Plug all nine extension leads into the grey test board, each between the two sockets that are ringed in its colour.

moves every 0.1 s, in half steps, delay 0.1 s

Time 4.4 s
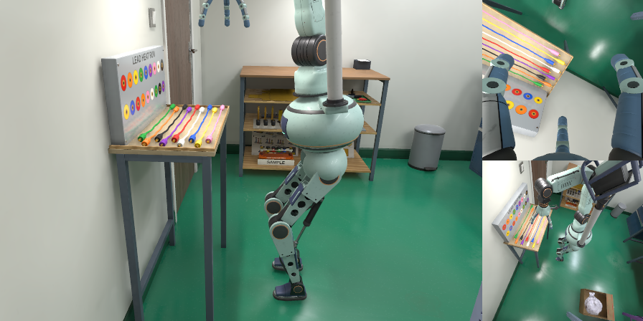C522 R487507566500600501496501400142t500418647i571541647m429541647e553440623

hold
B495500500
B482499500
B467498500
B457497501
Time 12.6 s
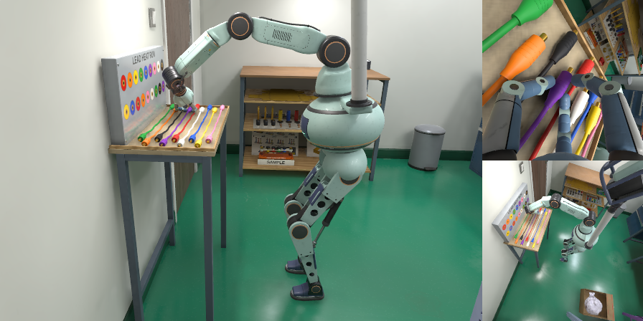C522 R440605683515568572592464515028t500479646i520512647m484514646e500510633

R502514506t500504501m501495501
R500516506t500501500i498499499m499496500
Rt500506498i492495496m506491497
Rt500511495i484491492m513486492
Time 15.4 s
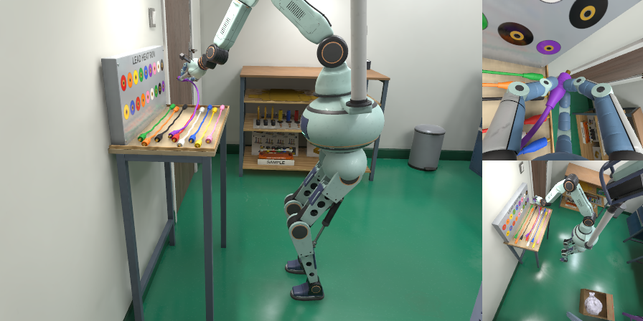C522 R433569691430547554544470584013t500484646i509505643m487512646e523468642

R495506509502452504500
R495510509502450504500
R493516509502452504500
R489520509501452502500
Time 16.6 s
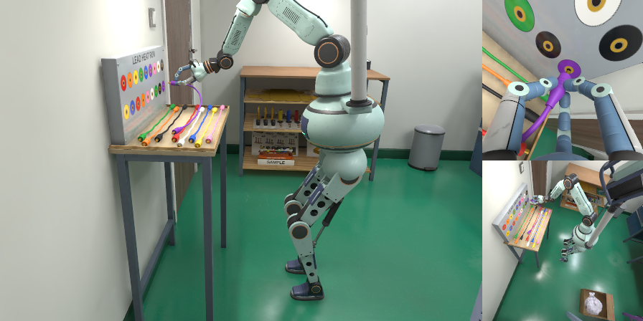C522 R426575693410543504489469594014t500483646i508505644m487512646e523476662

hold
R498500501
hold
hold
hold
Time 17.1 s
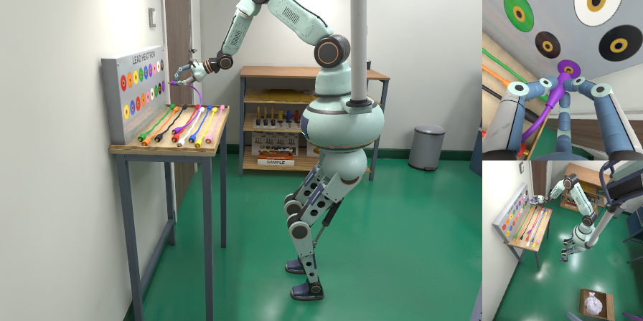C522 R425575693410543504489469594014t500483646i508505644m487512646e523476662

R492512512501496491500
R485524521500492485500
R490520517500494489500t500520489i483489487m521484485
R498506505500498496500t500519490i485490489m520485487
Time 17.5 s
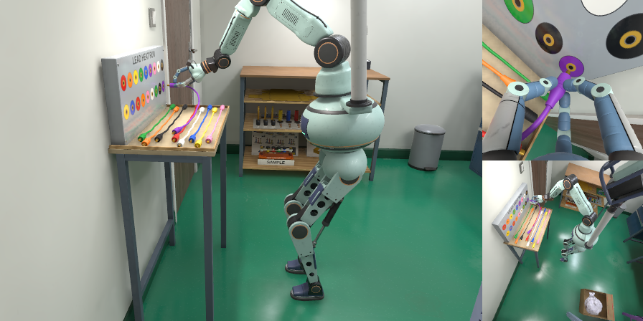C522 R424578696413549501484470594014t500483646i508505644m487512646e522478664

hold
R500498500
hold
R498500501
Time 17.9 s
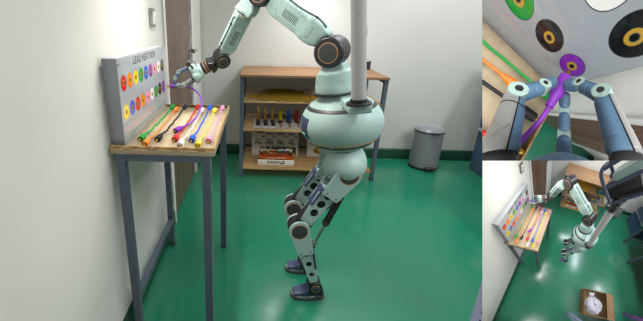C522 R424578696413550501483470594014t500483646i508505644m487512646e522479664

R489498500
R480498499
R481500501
R487500501
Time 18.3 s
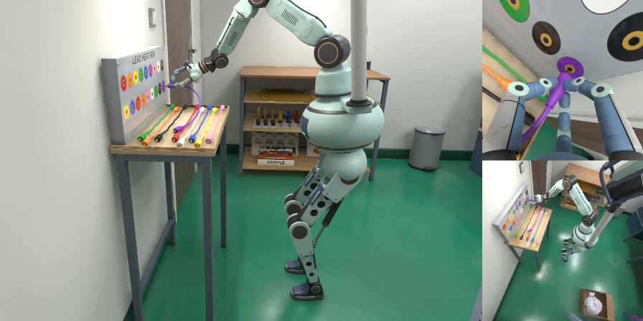C522 R421578696413550501483470594014t500483646i508505644m487512646e522480664

R492504501
R490504502
R490502502
R489500500
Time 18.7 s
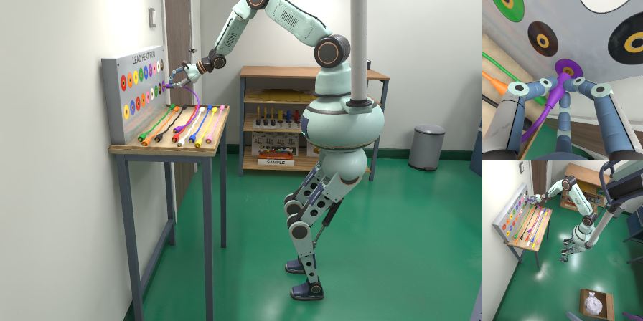C522 R419579696413550501483470594014t500483646i508505644m487512646e520481664

R489500500t500520489i483489487m521484485
R487502501t500522487i481488484m524482482
R489502500t500525485i479486482m527481479
Rt500526484i477486480m528480478
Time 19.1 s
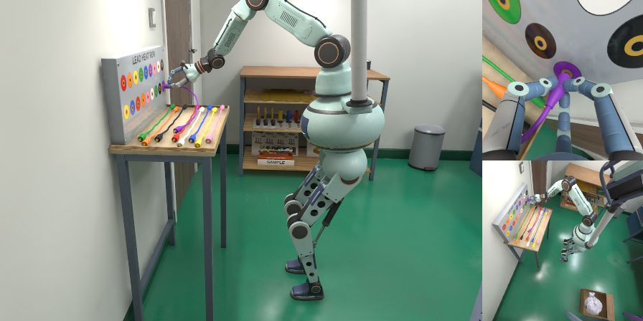C522 R417579697413550501483470594013t500483646i508504643m486511646e520482664

Ri478486481
hold
R494502500
R487502501
R481504501
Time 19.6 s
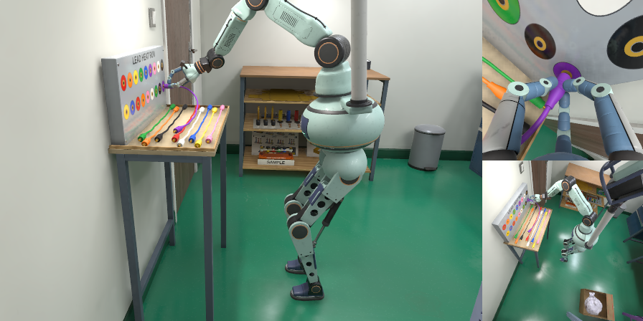C522 R417579697413550501483470594013t500483646i508504643m487511646e520482664

R478504500
R474504500
R477506501
R477506501t500526485i478487482m529481478
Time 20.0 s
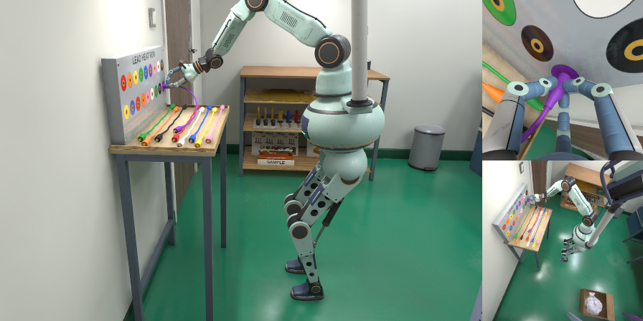C522 R415579697413550501483470594013t500483646i508504642m486510645e519483664

hold
hold
R489504500t500520490i483490488m523485485
R500502500t500507497i494497496m508495496
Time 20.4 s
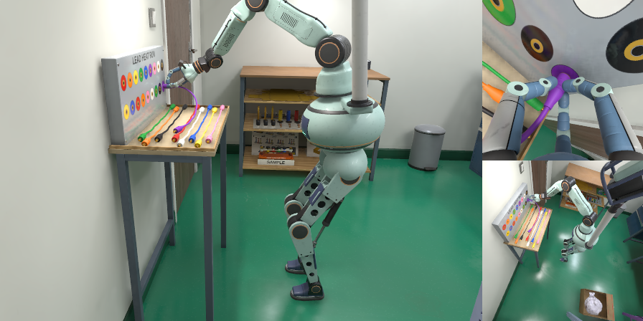C522 R415579697413550501483470594013t500483646i508504642m486510645e519484664

R500500500t500499500i501500500m499500500
R499496503t500497500i502501500m497501500
R513472510t500495500i504502500m496501500
R526446515t500492500i511507502m493503500
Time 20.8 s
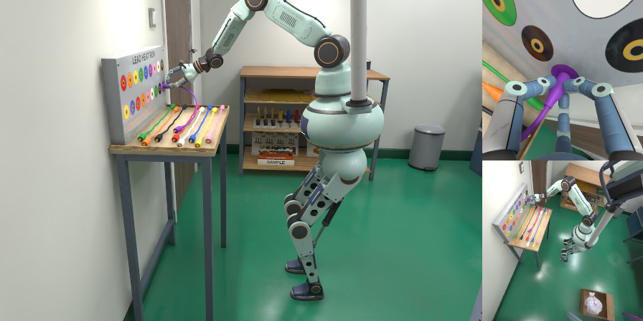C522 R415578697413550500483470594018t500480647i509504643m484512646e519483664

R534444510500496500500t500493500i512507503m494502501
R531460492501490497500t500496500i510506503
R531480459503478497500i506504502
R531498427505466496500t500501500
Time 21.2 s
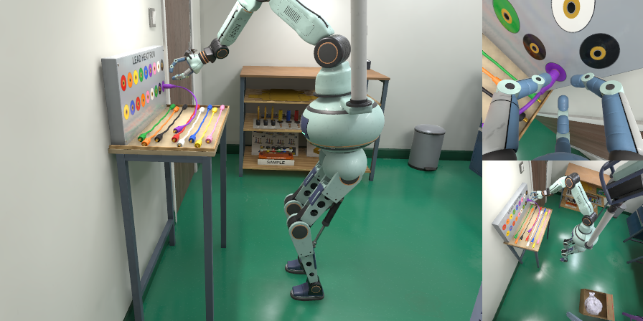C522 R422567697414551496478469592035t500473647i520511645m478514647e526474663

R531514405507456495500m499499500
R529524395507452495500m501499500
R529534391507448495500t500506498i493496498m508494497
R527538392507446495500t500501500i500500501m501499500
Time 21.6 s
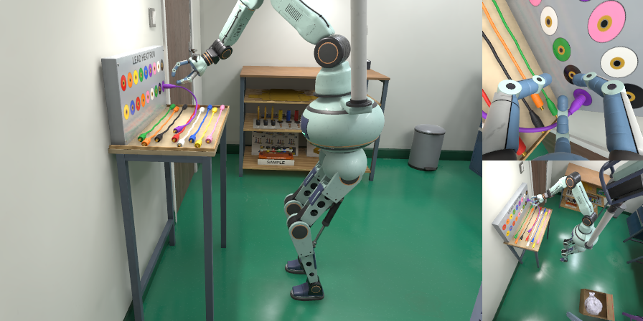C522 R429571675421554472449466579036t500474647i522513646m478513647e527471661

R525540391507446495500t500509497i491495496m510494495
R525542391507446497500t500499501i503501501m497502501
R525544391507446497500t500498501
R522542390509446496500
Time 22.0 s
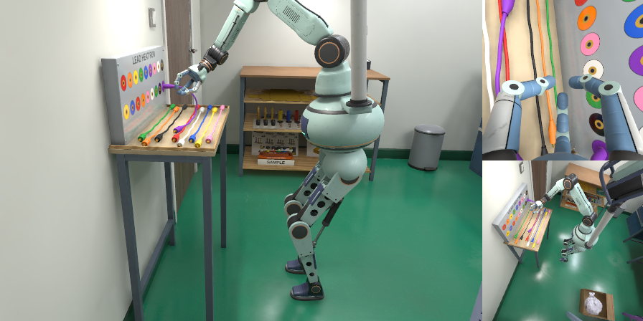C522 R435580650439559447421464550025t500479645i518510645m483510645e522474658

R521542392509446496500
R523544391508444499500i501501501
R522544394508446499500
R520540401508452499500
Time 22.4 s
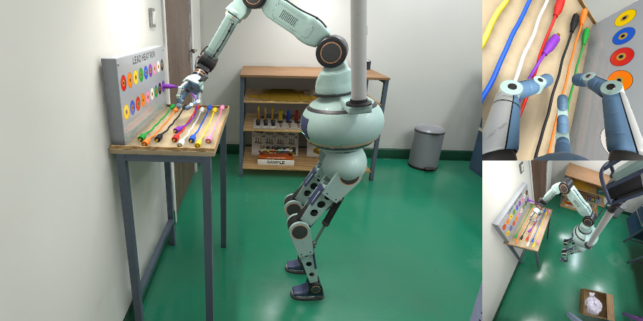C522 R441590626465564431408463512033t500475647i522512647m479512646e515481651

R516532418506460500500
R512522443504472500500
R506510472503486501500
hold
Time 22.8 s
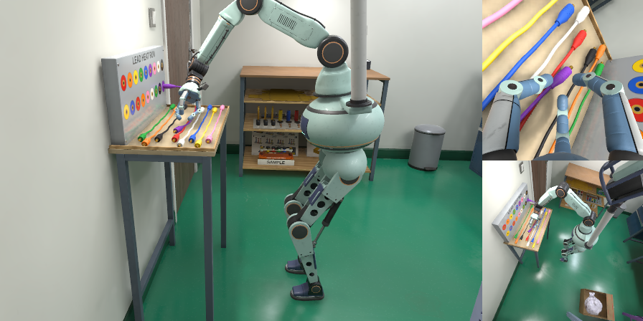C522 R444596610484567428408463486034t500475647i522512647m479512646e510487643

hold
hold
R486514482
R475528465
R475534465
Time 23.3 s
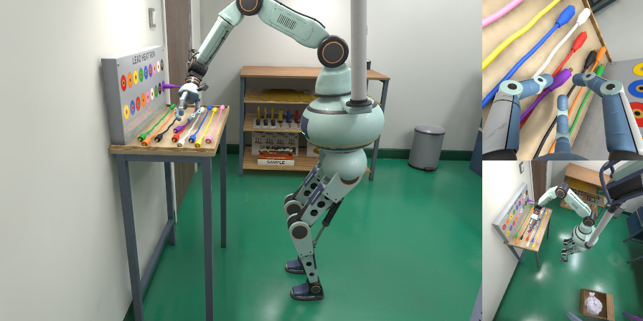C522 R443597609484567428408463485034t500475647i522512647m479512646e509488642

R481532475500502500500
R490530487
R498526496
R500514500
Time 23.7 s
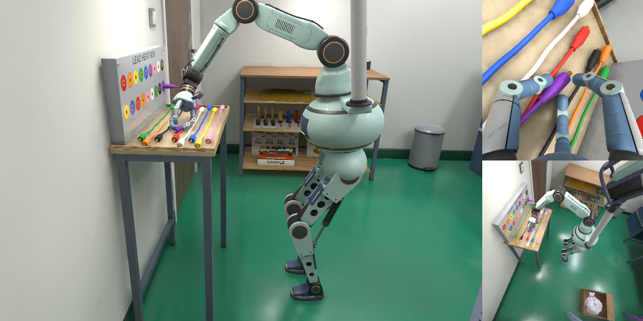C522 R439603603485567428408463486034t500475647i522512647m479512646e505495639

R498512501
Rt500496502
Rt500495502
Rt500501502i495497499m505497500
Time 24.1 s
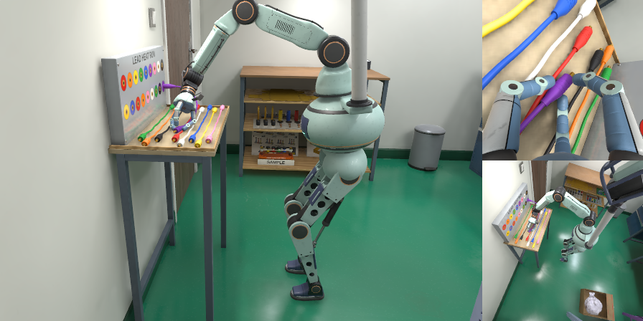C522 R440605603485567427408464486031t500479645i522512647m479512646e505496639

Rt500506502i495497500m508495500
R496512502t500501502m504498500
R494514500t500496501i496498500m499500500
R493514499i495497500
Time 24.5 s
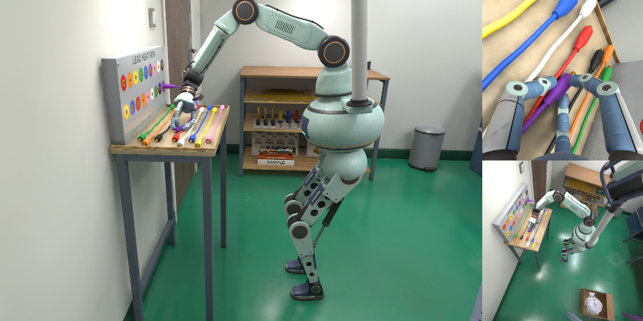C522 R440605603485567427408464486024t500482646i517510647m482512647e505496639

Ri495497500
Ri495497500
Ri495497500
Rt500501500i493496496m507495497
Rt500502500i492496496m508495497
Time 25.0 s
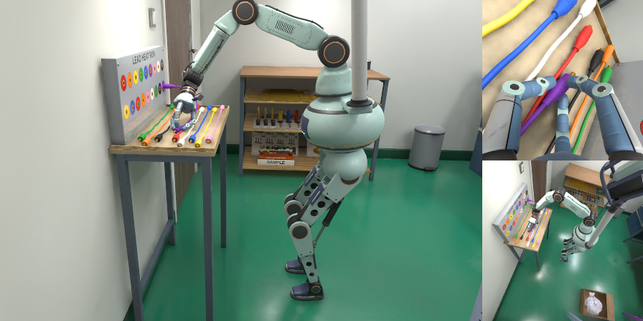C522 R440605603485567427408464486022t500480645i513507648m481511647e505496639

R496510502t500503500i492496495
R496492502
R497472503
R499454507t500504499i493497497m508495497
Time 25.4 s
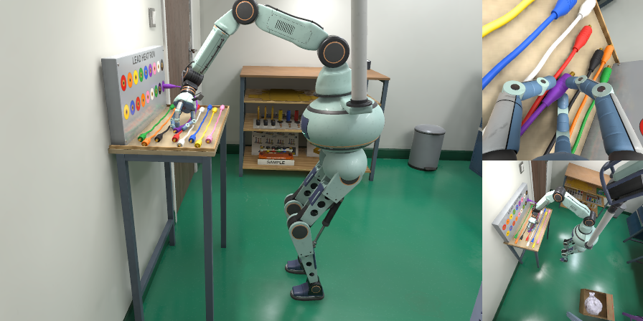C522 R439604603485567427408464486019t500480646i511506646m483510646e505496639

R504450509t500506498i494497497m509495496
R504468505i493496496m510494495
R501490502t500507497i492496496m511494495
Rt500508497i491495495m512493494
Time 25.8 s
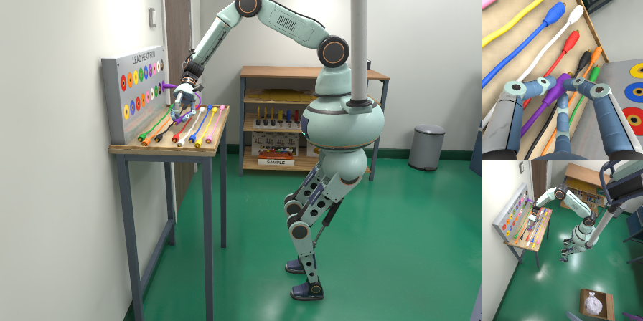C522 R440595604484567428408463486016t500480646i508505645m484510646e508489640

Rt500509496i490495494m513493493
Rm513492493
Rt500509496
R497480508499512503500t500511495i489493493m516491491
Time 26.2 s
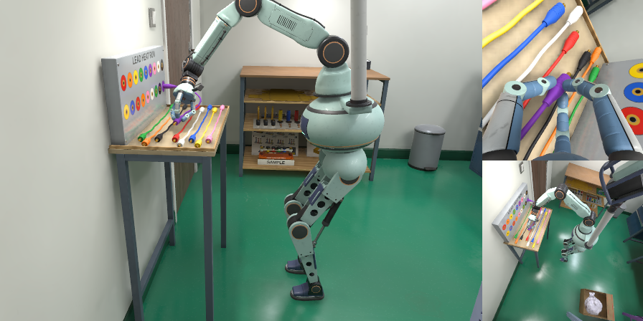C522 R440595604484567428408463486015t500481646i507504644m484509646e508489640

R493452520494528507500t500512494i488493492m517490490
R493434531490540508500i487492491m518489489
R493428535491546510500t500513494i486492491m519489489
R491428536494548511500t500514493i485491489m520488488
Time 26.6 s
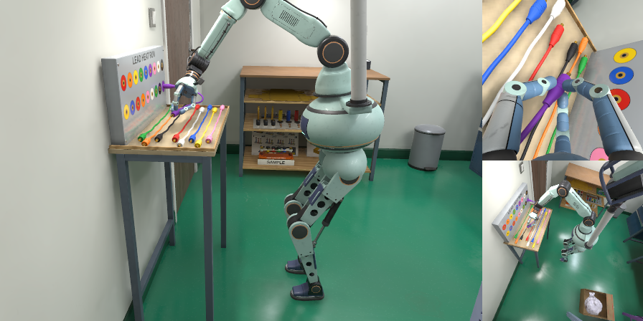C522 R438586608468563429409459505014t500481645i507504644m484509646e513480641

R492432538494548511500m521488487
R492440544495548513500t500515492i485491489m522487486
R492446549496550512500t500516492i484491488m523486485
R492452551496550512500i483490488
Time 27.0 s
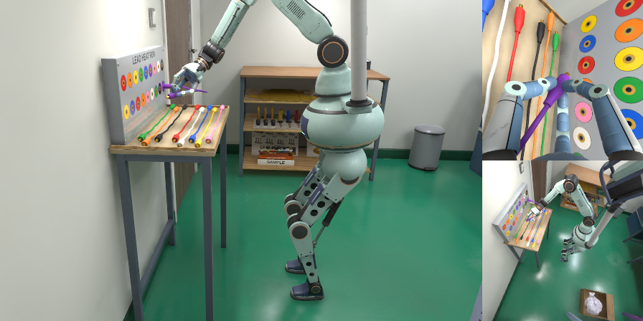C522 R435571617439556444421452538013t500482645i506503644m484509646e525466640

R491456553498548512500t500517492i483489487m525485484
R489460558498550512500t500518491i482489486m526485483
R487462559498550512500t500519490i482489485m527484481
R484464562499550509500i481489484
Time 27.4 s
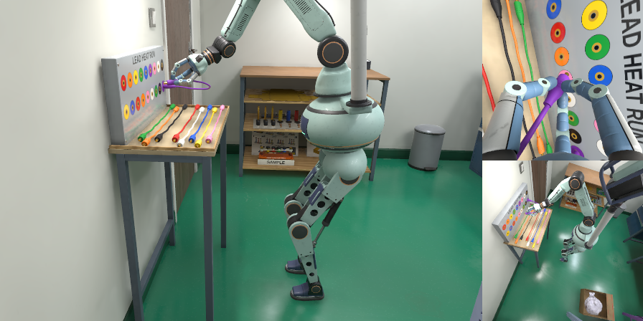C522 R433561630418549470445447565012t500482645i505503643m484509646e533459638

R478466563499548509500t500520489i480488484m528483479
R467476550501538508500t500521488i479488483m529482478
R456486531502524506500
R465492514501512502500t500522487i478487482m531481476
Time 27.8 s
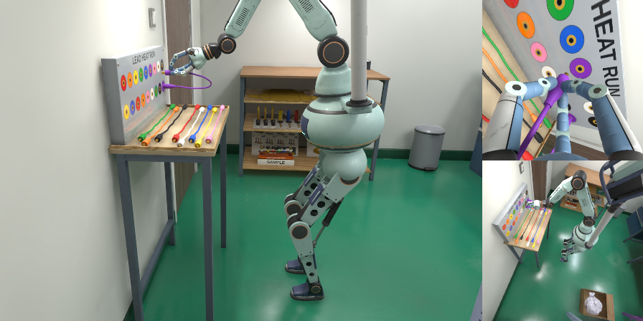C522 R428554644410543498472445579012t500482645i505503643m484509646e535457636

R483496505
hold
hold
hold
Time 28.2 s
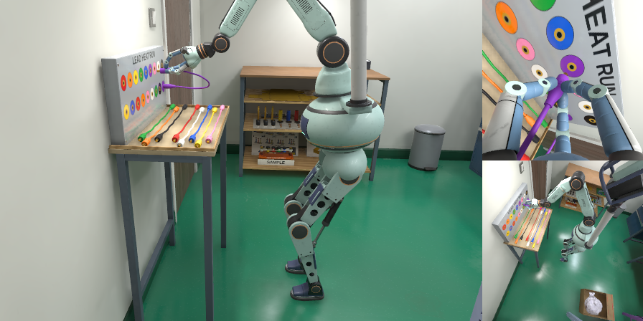C522 R423553646410543503477444580012t500483645i504503643m484509646e533458635

R487498501500502504500
R475498502
R474500500502500504500
R480498499502500504500
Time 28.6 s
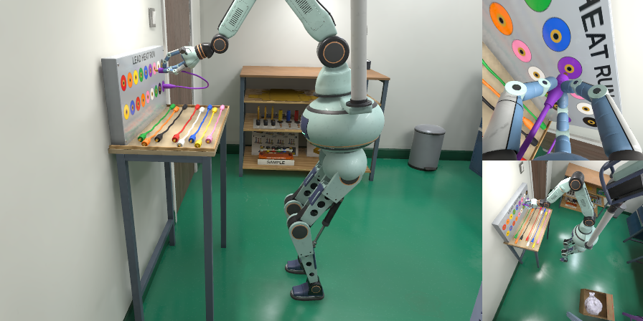C522 R421553646409541504479444580012t500483645i504503643m484509646e532459635

R489498500
R492498501
R491502504
R491506504t499522488i479488483m531480475
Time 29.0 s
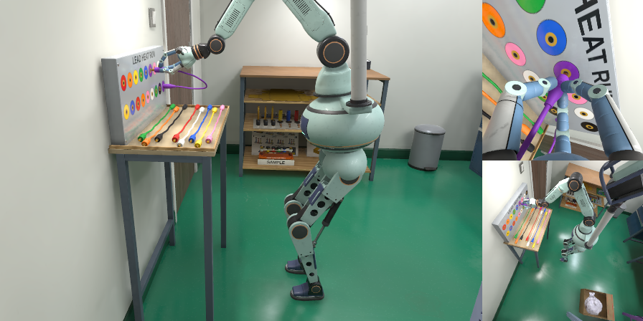C522 R418553646408539504480443580011t500483645i504503643m484509646e530461635

R490504502
R489500500
R487500499
R487500499
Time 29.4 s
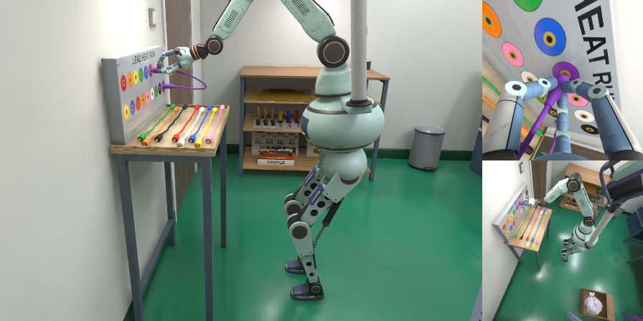C522 R416553646408539504479443580011t500483645i504503643m484509646e529462635

R489500500
hold
hold
hold
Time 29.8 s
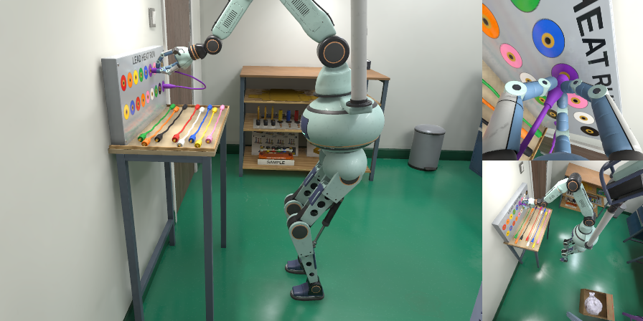C522 R414553646408539504479443580011t500482645i504503643m484509646e528462635

R487502501
R481502501
R478502500t499522488i481488484m532480474
R475504502
R472504501i478487480m531483477
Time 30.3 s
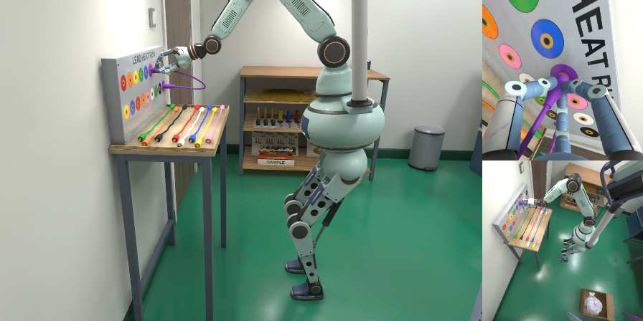C522 R414553646408539504479443580011t500482645i504503643m484508646e528463635

R477504501
hold
hold
R489502500t500512495i488493492m517491491
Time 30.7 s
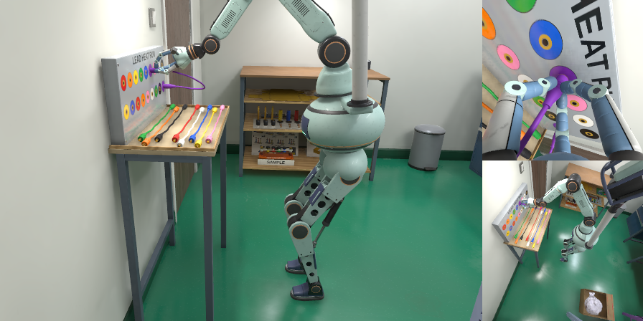C522 R412553646408540504479443580011t500482645i504502642m483508646e527463635

R500500500t500499500i499500500m501500500
R500500500t500498500i502501500m498501500
R500494500t500496500i504502500m497501500
R513472499t500493500i513507501m495503500
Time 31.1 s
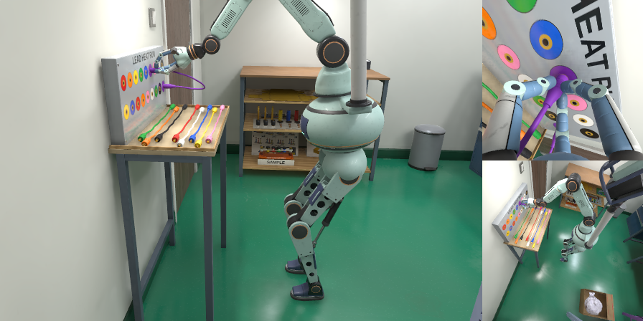C522 R413553646408539504479443580015t500480645i505503643m482509646e528463635

R527448498t500492501i515509503m495504500
R532446493500498500500t500495501i514508503m497503500
R531458485499494498500t500500501
R530482462500486496500
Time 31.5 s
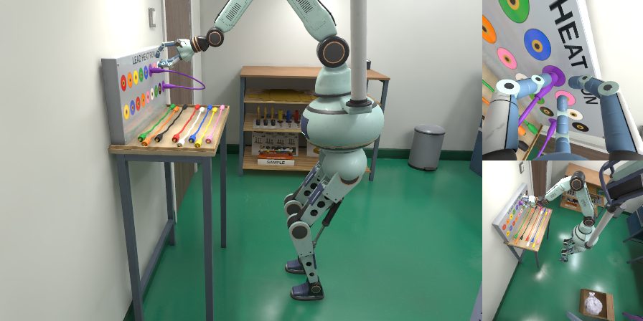C522 R417544646408539504479443580034t500472646i518510645m477513646e535457634

R530502436501476493500i502501501
R528524420500466489500i502501501
R525546412499460487500
R518560413499456487500i500500501m501500500
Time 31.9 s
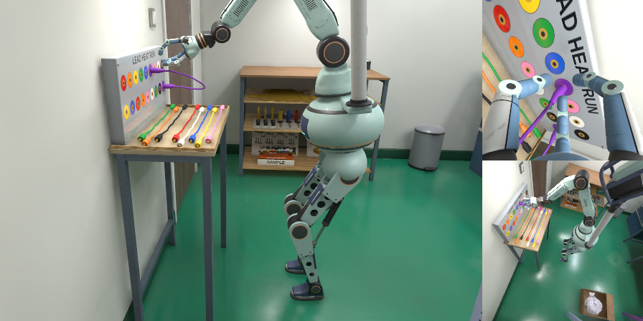C522 R424544633411544489463444574036t500474647i522513646m477513646e540453633

R513570415499454487500
R511574420499454487500
R510576423501452487500
R508580423503452486500
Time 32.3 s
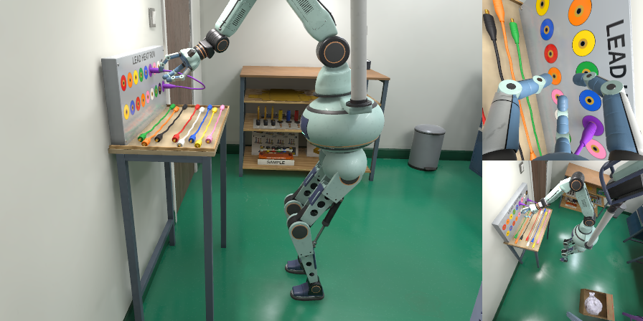C522 R428558614423551461436449558036t500474647i522513647m478513646e532459633

R504584425503452486500
R503584428505452487500
R504582429507452486500
R505580427508452488500
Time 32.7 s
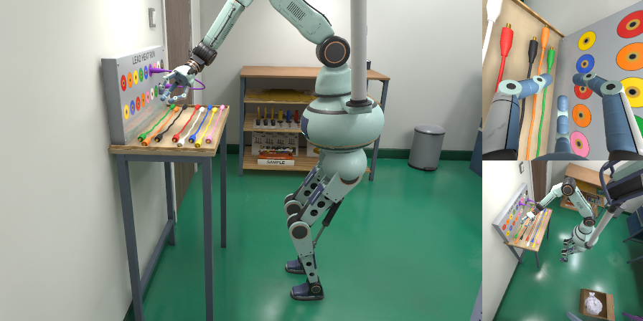C522 R429576597447560440416455530036t500474647i522513647m478513646e519472631

R503574434509456490500
R502560447508464493500
R501542465505476496500
R501522482503488497500
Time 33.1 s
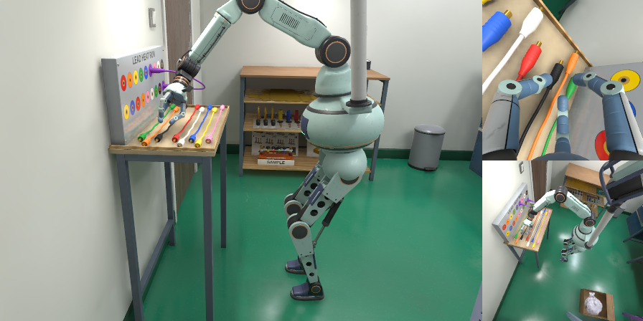C522 R431591583472567431408461501036t500474647i522513647m478513646e508488627

hold
hold
R481514486498500501500
R465530473
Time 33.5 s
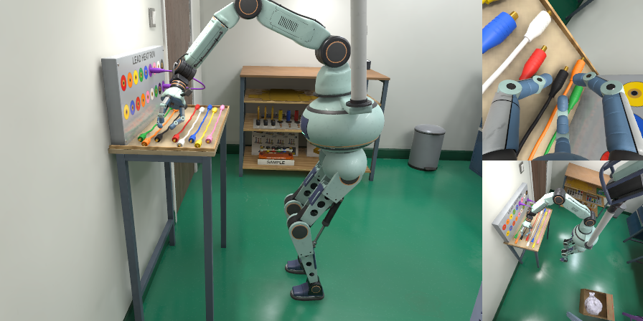C522 R431595580479568430407463492036t500474647i522513647m478513646e506491625

R470536473
R480532482
R491528493
R497524499
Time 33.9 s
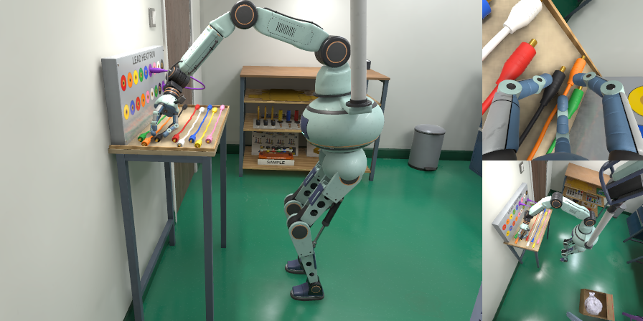C522 R425602575479568430407463492036t500474647i522513647m478513646e502501623

R500516500m499500501
hold
Rm495499502
hold
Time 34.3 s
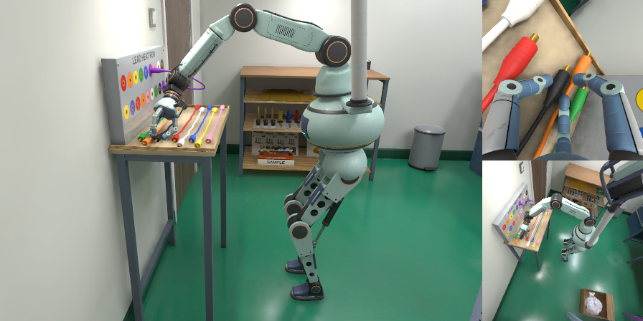C522 R425605575478568430408463493033t500475646i522513647m481514645e502503623

Rt500505501i495497500m500496502
R498512496t500510501m505493502
R500514496t500507500i495497499m505494501
R502514495t500503500i495497500m502495501
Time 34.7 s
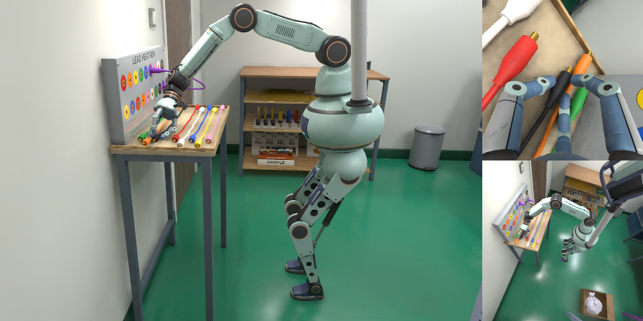C522 R424605575478568430408462493024t500481647i518511647m485513646e502503623

R500514496t500504498i495497498m502494498
R500514496499500498500t500509496i489494494m508489494
Rt500515493i484491490m515485490
Rt500516493i482489489m517484489
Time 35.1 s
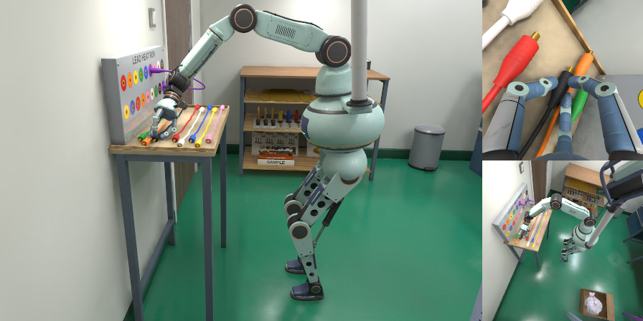C522 R424605575478568430408463493019t500484646i515509646m487514646e502503623

R500508496
R501490497
R502468499
R500450504
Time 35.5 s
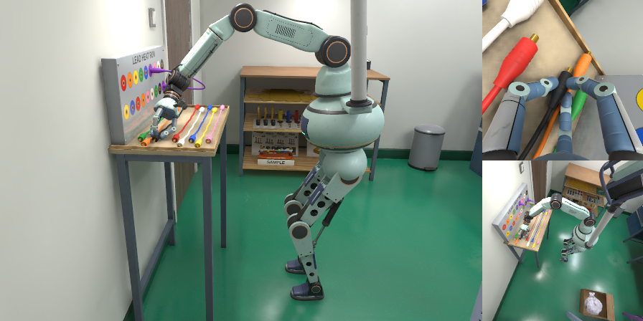C522 R425604575478568430407463493015t500484646i511506644m488514646e502503623

R501448508t500511495i493496496m510488493
R501468508t500512494i492496495m512488492
Ri493496496m511488493
R500500500
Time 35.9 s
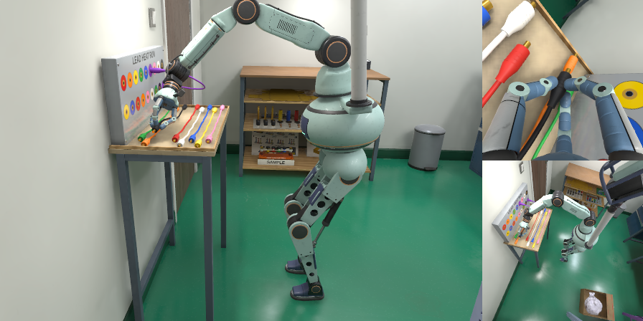C522 R425595576478568430407463493015t500483647i510505643m487513646e504496624

hold
hold
hold
R498488473496510500500t500517491i488493492m518485488
R494474444493520499500t500519490i485491490m521483486
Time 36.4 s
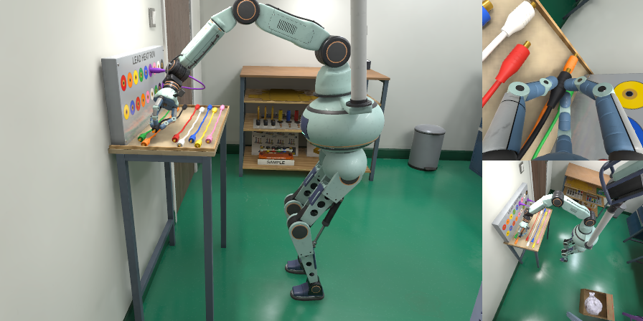C522 R425595576478568430407463493015t500483647i510505643m487513646e504496624

R497458417490530497500t500520489i484491489m521483485
R499448401486538497500
R499440403484544498500
R502436415484548498500t500521489i483490488m522482484
